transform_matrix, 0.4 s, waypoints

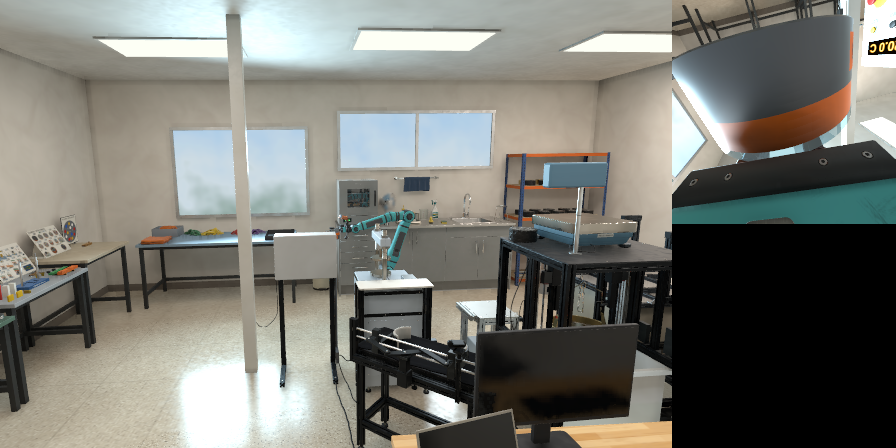R 548 -230 238, 90 -43 0, 43 90 0, 34. Base. Camera 2757 2773 897, -59 -79 -16, -80 60 -1
matrix: 0.002 0.431 0.902 0.548 0.002 0.902 -0.431 -0.230 -1.000 0.002 0.001 0.238; gripper: 0.034
base: 0.000 0.000 0.000

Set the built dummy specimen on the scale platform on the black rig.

matrix: 0.021 0.431 0.902 0.548 -0.008 0.902 -0.431 -0.230 -1.000 0.002 0.022 0.244; gripper: 0.028
base: -0.073 0.054 0.011
